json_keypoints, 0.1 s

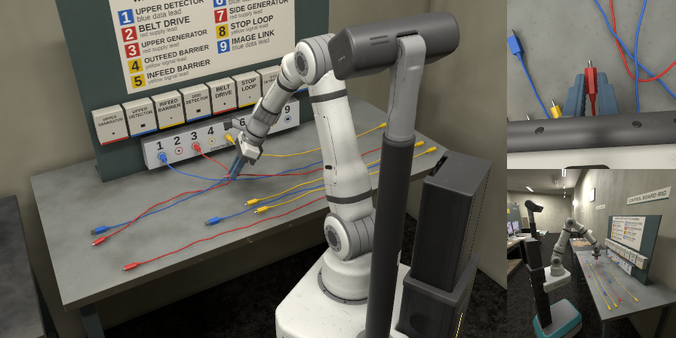R 523 -125 79, 35 36 -86, 71 -70 0, 13. Base. Camera -336 871 936, 52 -66 -54, -81 -59 -6
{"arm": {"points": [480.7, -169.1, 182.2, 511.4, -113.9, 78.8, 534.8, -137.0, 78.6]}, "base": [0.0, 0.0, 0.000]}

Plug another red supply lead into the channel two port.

{"arm": {"points": [495.9, -157.2, 197.1, 539.4, -113.5, 93.6, 551.0, -129.8, 93.5]}, "base": [-0.1, 0.0, 0.000]}
